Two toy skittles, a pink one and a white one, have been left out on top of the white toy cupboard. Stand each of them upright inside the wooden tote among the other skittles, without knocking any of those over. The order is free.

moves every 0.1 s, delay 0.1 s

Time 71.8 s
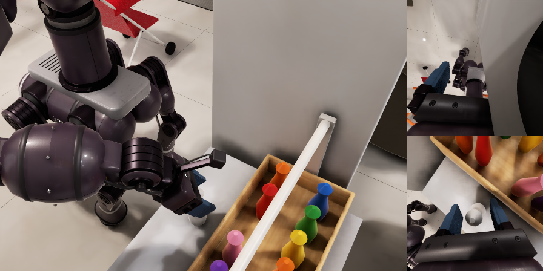C547 R501664361555582517525503403056e391611350 L517612464500600499447499415094e564575537

R501502499499518496500
R501502499499518497500
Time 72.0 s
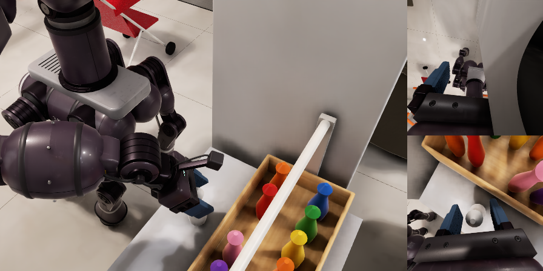C547 R501665361558581509513501401056e389612351 L517612464500600499447499415094e564575537

R501502499498516497500
R501501499499510498500
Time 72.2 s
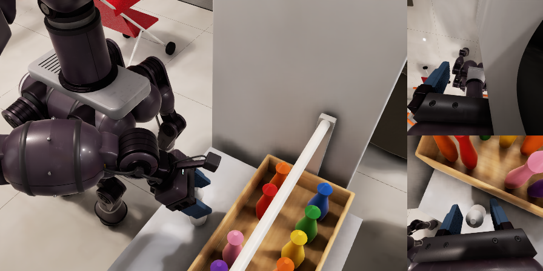C547 R502665360561579501501501400056e388614351 L517612464500600499447499415094e564575537

hold
R500500500500501500500
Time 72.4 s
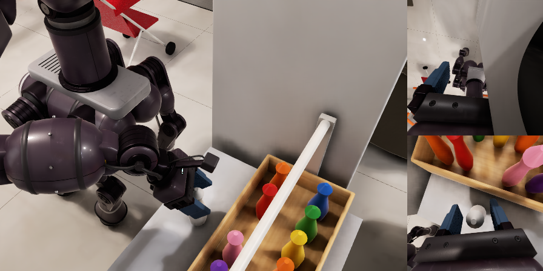C547 R502665360562579497495500400056e388616352 L517612464500600499447499415094e564575537

hold
hold
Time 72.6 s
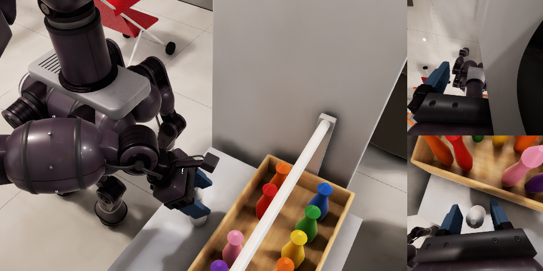C547 R502665360562579496494500400056e388617352 L517612464500600499447499415094e564575537

R500500500500500500468
hold
hold
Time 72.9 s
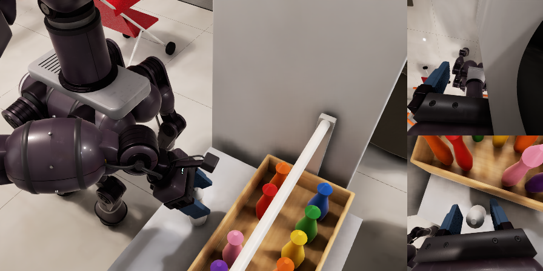C547 R502665360562579496494500400056e388617352 L517612464500600499447499415094e564575537

hold
hold
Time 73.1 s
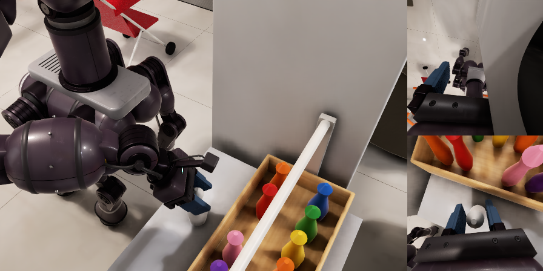C547 R502665360562579496494500400034e388617352 L517612464500600499447499415094e564575537

hold
hold
R500500500500500500494
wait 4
R500489500e501490496
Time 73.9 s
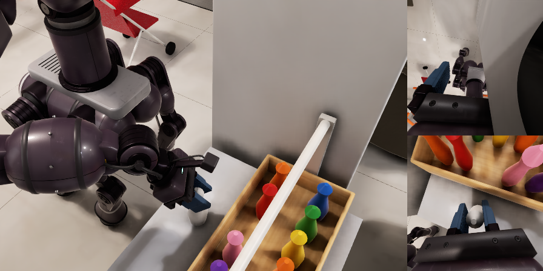C547 R502665360562579496494500400028e388617352 L517612464500600499447499415094e564575537

R500477500
R502462499500501500500
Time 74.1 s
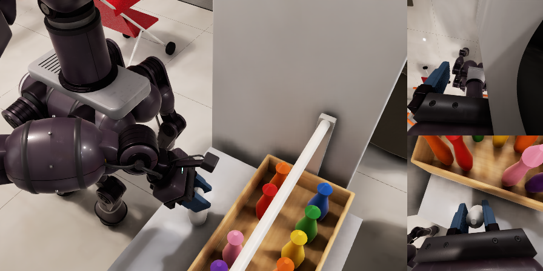C547 R501664360562579497494500400028e388616352 L517612464500600499447499415094e564575537

R503455498500504500500
R510460495500510500500
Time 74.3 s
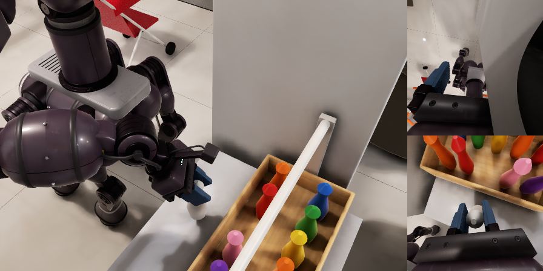C547 R502657360562579496494500400028e388611350 L517612464500600499447499415094e564575537

R518473493500516500500
R526487489500520500500
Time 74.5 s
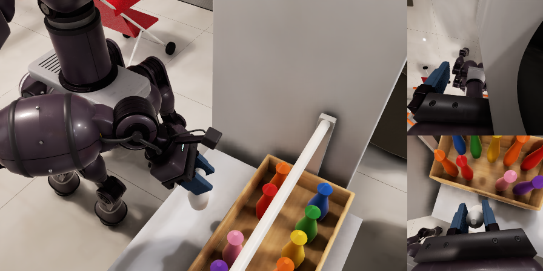C547 R503647359561579492488500401028e389608349 L517612464500600499447499415094e564575537

R530495487500521500500
R530499485499520500500
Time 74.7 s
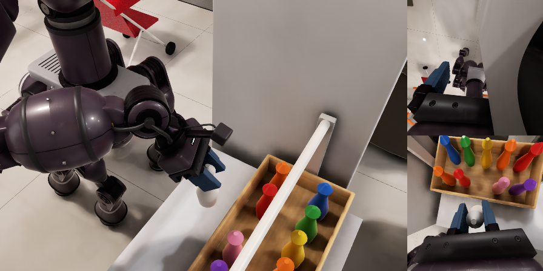C547 R508644357559579484474500404028e395611349 L517612464500600499447499415094e564575537

R529501484499519500500
R530507481500514500500
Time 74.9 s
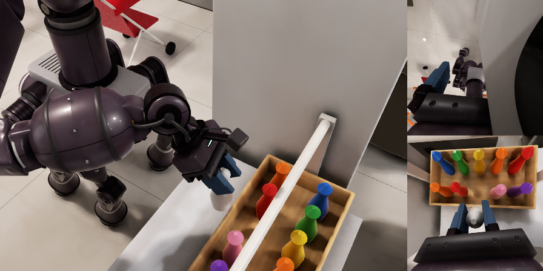C547 R515644354556579475460500408028e404616350 L517612464500600499447499415094e564575537

R530515481500508500500
R521520486
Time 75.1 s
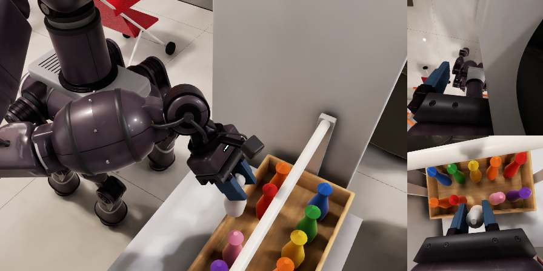C547 R521645351553579469450500413028e411619352 L517612464500600499447499415094e564575537

R510521493499501500500
R502513498
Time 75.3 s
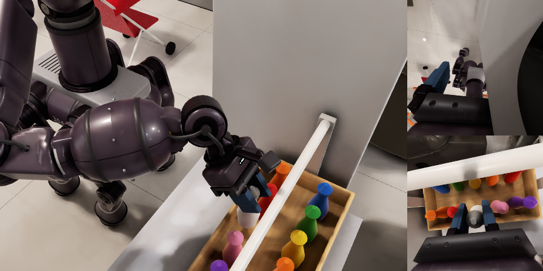C547 R526649347552579468447500415028e416622354 L518612464500600499447499415094e564575537

R500505500500500500500
hold
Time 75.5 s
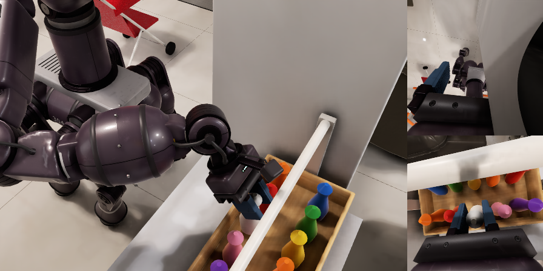C547 R527653347552579467447499415028e417623354 L517612464500600499447499415094e564575537

hold
R500509500
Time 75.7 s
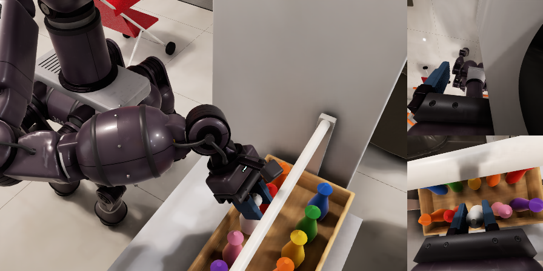C547 R527653347552579467447500415028e417623354 L517612464500600499447499415094e564575537

R501518500
R501523500e500507504
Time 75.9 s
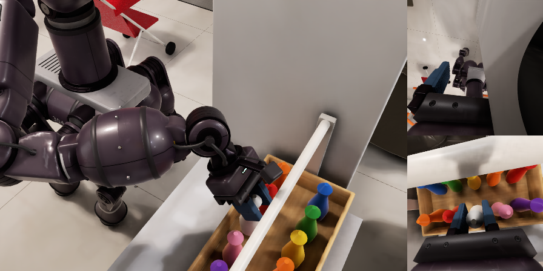C547 R527655347552579467447500415028e417624355 L517612464500600499447499415094e564575537

R501520500e499505503
R500515501
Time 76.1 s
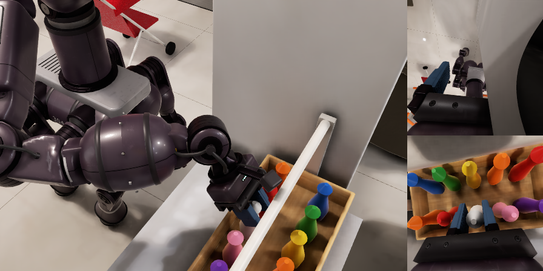C547 R527660347552579467447500415028e417626356 L518612464500600499447499415094e564575537

R499511501
R500506500
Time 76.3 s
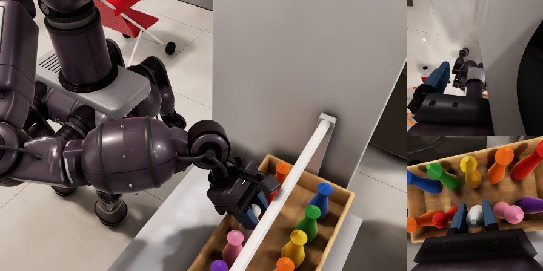C547 R527662347552579467447500415028e417626356 L517612464500600499447499415094e564575537

hold
R500501500
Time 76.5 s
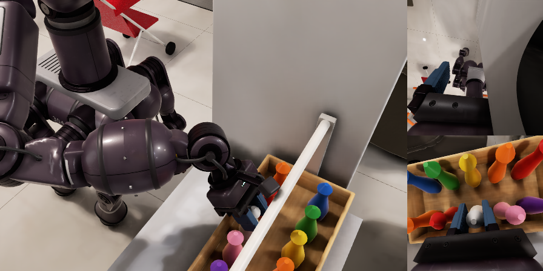C547 R527663347552579467447500415028e417627357 L517612464500600499447499415094e564575537

hold
R500501500501500500515
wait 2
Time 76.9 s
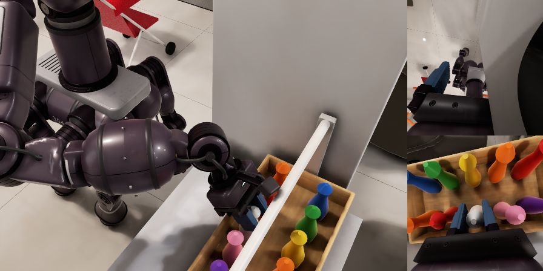C547 R527663347552579467447500415028e417627357 L517612464500600499447499415094e564575537

hold
hold
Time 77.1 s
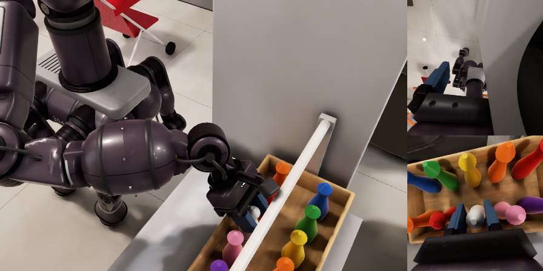C547 R527664347552579468447500415042e417627357 L517612464500600499447499415094e564575537

hold
R499499500
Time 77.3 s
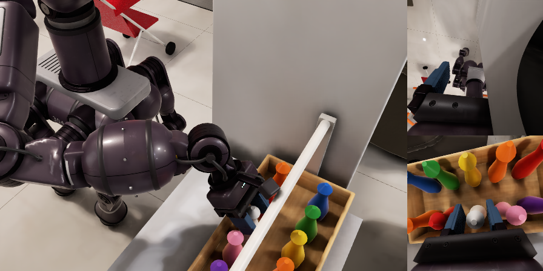C547 R527664347552579468447500415043e417627357 L517612464500600499447499415094e564575537

R495494503
R489486507
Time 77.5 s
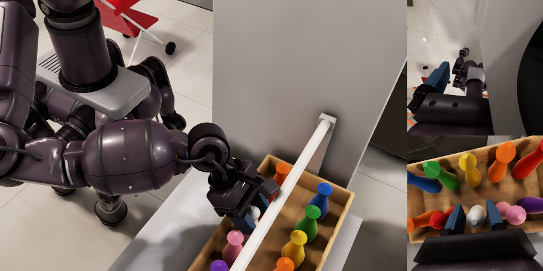C547 R527663347552579468447500415043e416627357 L517612464500600499447499415094e564575537

R481475512
R474469516
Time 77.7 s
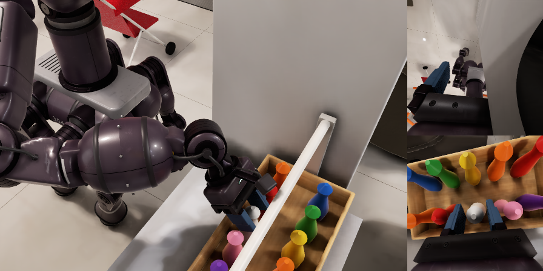C547 R525661348552579468447500415043e415626356 L518612464500600499447499415094e564575537

R469467520
R468467522500500500540
